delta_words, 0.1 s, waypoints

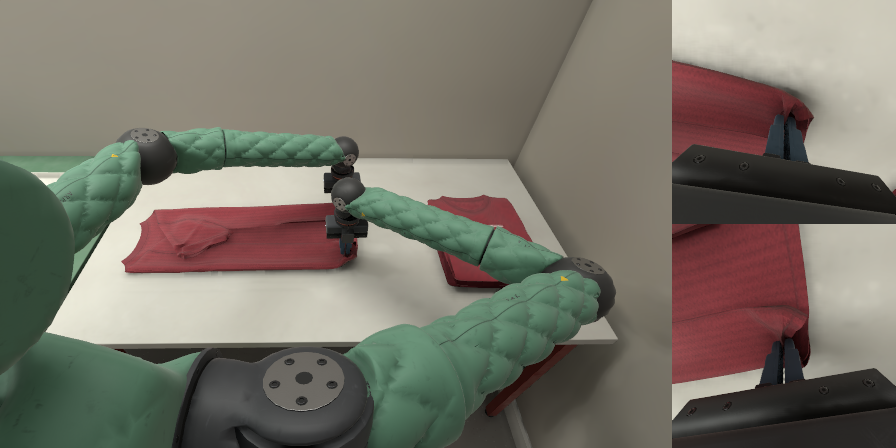R 44 782 658, 0 100 0, 100 0 6, 5. L 33 782 844, -1 100 0, 100 1 5, 4. Base. Camera 1625, 2 72 70, 100 -2 0

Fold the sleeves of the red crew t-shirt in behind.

R right 6 down 13 away 1 tipaway 0 close 5 L right 6 down 14 near 1 tipaway 0 close 4 B500499500
